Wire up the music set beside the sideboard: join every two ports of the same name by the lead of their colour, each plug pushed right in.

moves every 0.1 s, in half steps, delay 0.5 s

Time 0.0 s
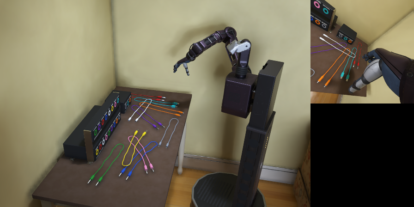C529 R545691704500600500414500551080t513490603i518589604m503590605r489590602l476588586e621635730

R500500497
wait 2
Ri499500500m500494500r500499500
Ri497500500m500472495r500483501l501493503
Ri496500500m501453477r501456489l503469505
Ri496500500m502458464r502448464l506449488
Rm502478467r502466456l505455464
Rm501493482r501488469l504479461
Rm500497493l500498477
Rm500499496r500500498l500501494
Rr500500498l500500498
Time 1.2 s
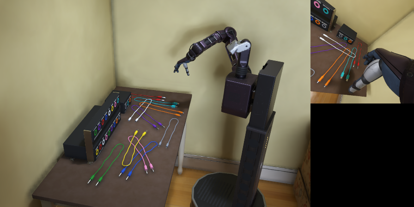C529 R545691704500600500414500551072t513490603i515589604m503559598r490568602l478576590e621635730

Rm500501498
Rr500500498 B500502501
B500508503
B501515506
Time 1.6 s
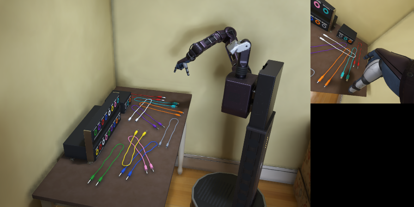C529 R545691704500600500414500551060t513489603i513589604m505536566r491533559l482533552e621635730

Rr500501499 B501522509
B501529512
B501535514
B501541517
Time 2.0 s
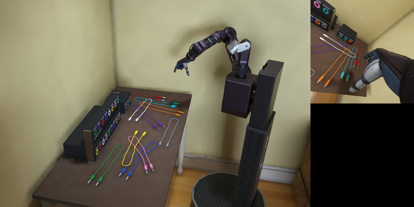C529 R545691704500600500414500551061t513489603i513589604m505537563r491533557l482533550e621635729

B501547519
B502552521
B502557523
B501562526
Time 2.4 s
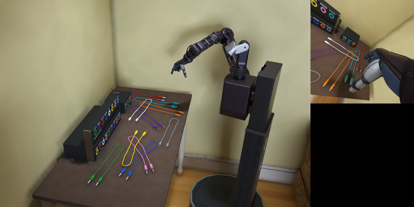C529 R539691694500600500413500549061t513489603i513589604m505537562r492534556l482533550e614635722

B501566527
B502569528
B502571529
B501573530
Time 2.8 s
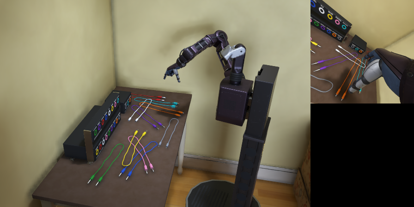C529 R526691673500600500410500545061t513489603i513589604m505537562r492534556l482533550e599635705

B501576531
B501577531
B502576531
B502575531
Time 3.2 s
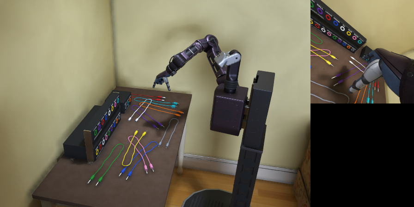C529 R509691642500600500407500538061t513489603i513589604m505537562r492534556l482533550e579635679

B501574531
B501574530
B501571529
B502569528
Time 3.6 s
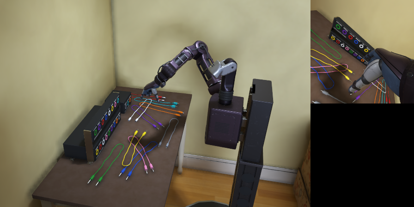C529 R492691604500600500404500529061t513489603i513589604m505537562r492534556l482533550e559635647

B501565527
B501561525
B501556523
B502551521
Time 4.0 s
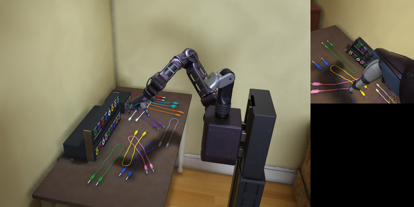C529 R479692565500600500402500521061t513489603i513589604m505537562r492534556l482533550e542636614

B502545518
B501539516
B501533514
B501527511
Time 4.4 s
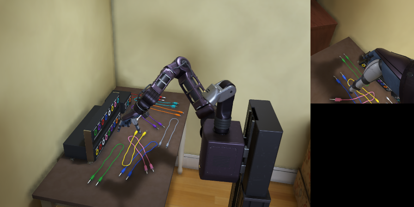C529 R470692529500600500401500513061t513489603i513589604m505537562r492534556l482533550e530636584

B501521508
B501514505
B500507503
hold
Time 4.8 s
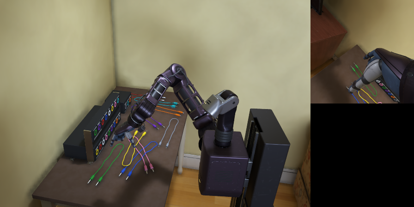C529 R466692504500600500400500507061t513489603i513589604m505537562r492534556l482533550e522636561

hold
hold
hold
hold
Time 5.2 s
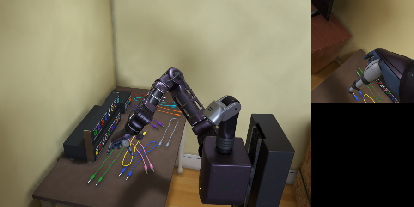C529 R464691491500600500400500505061t513489603i513589604m505537562r492534556l482533550e519636551

hold
hold
hold
R493516513497502500500t500508501i500491499
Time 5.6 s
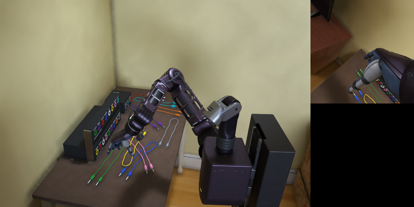C529 R464691491500600500400500505061t513489603i513589604m505537562r492534556l482533550e519636550

R483536528492506500500t500511497i500484491
R470560549487508501500t500512494i500485488
R461574561483510503500t500512488i500489489
R457582568480512503500t500512489i501490495
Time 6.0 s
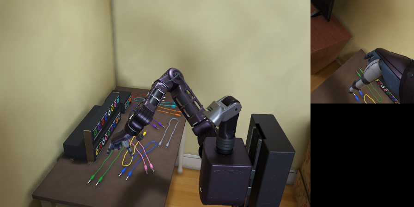C529 R464691491500600500400500504061t513489603i513589604m505537562r492534556l482533550e519635550

R459584569480512503500t500511493i501490499e500586562
R459586569482512504500t501510497i501495500e504592561
R460586570482512504500t501506499i501495500e508600557
R463586571482512504500
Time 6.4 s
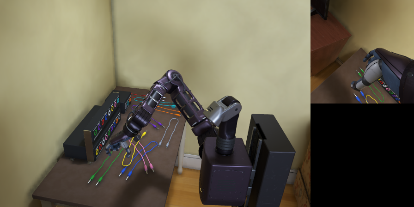C529 R461697496500600495400500507041t513501601i513572596m505537562r492534556l482533550e518640555

R464586572482512504500
R464586569480512506500t500501500
R461586569480514506500i500499500
R457580568483512506500t500505498i501493497m500500499r500500499l501500499
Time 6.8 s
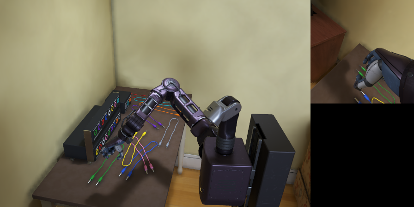C529 R453714509498598482401500515021t513515591i514561592m505537562r492534556l482533550e517657567

R454574565486512506500t500502500i499500500m501500500r500499500l501500500
R462560552489508506500i499502500m500500501r500499500
R473542535490506504500m500500501r500500501
R486520517494504503500i500501500
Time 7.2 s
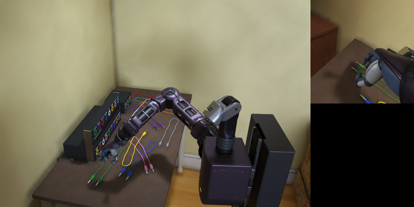C529 R445731523493595470403500523016t514518591i514558592m505537562r492534556l482533550e520672574

hold
hold
hold
Rr500500499
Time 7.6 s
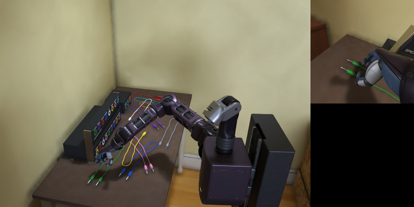C529 R437746535488591460405500530013t514521590i514557591m506537562r492533555l482533550e520681576

hold
hold
hold
hold
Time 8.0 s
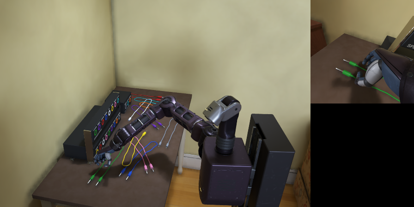C529 R435749538486590458405500532013t514521591i514558591m505537563r492534556l483533550e519683575

R501498496
hold
hold
R501498499
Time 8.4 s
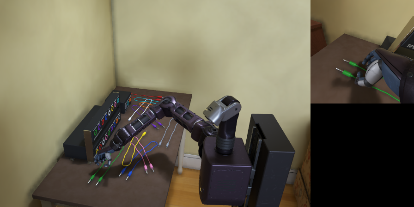C529 R435749538486590458405500532013t514521591i514558591m505537563r492534555l483533550e519683575

hold
hold
hold
hold
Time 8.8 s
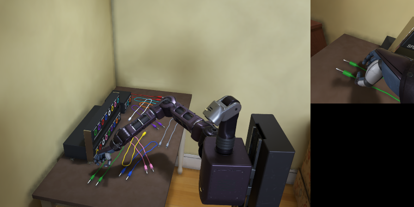C529 R435748538486590458405500532013t514521591i514558591m505537563r492534555l483533550e519683575

hold
hold
hold
hold
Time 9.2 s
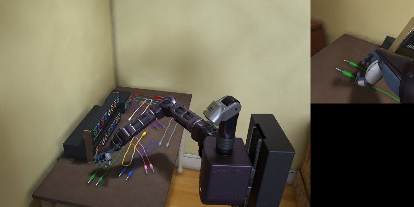C529 R435748538486590458405500532013t514521591i514558591m505537563r492534555l483533550e519683575

hold
hold
hold
R499510484
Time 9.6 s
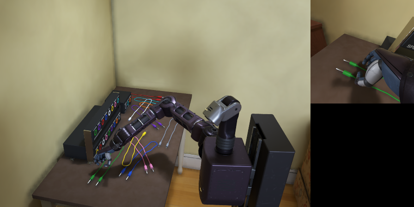C529 R435748538486590458405500532013t514521591i514558591m505537563r492534555l483533550e519683575

R494524472
R492538460
R490546459
R495548466
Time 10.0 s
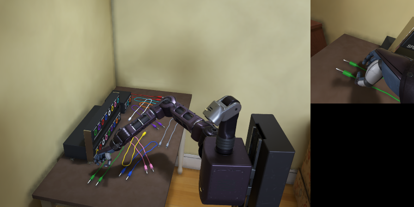C529 R435748538486590458405500532013t514521591i514558591m505537563r492534555l483533550e519683575

R496544479
R500540489
R501532496
R501520499
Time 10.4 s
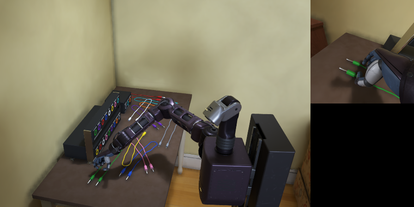C529 R433752533486590458405500532013t514521591i514558591m505537563r492534555l483533550e516686573

R501506499
hold
hold
hold
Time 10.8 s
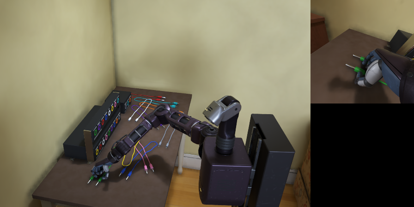C529 R432761529486590458405500532013t514521591i514558591m505537563r492534555l483533550e512692571

hold
hold
Rt500501500i500499500
Rt500505500i501490500
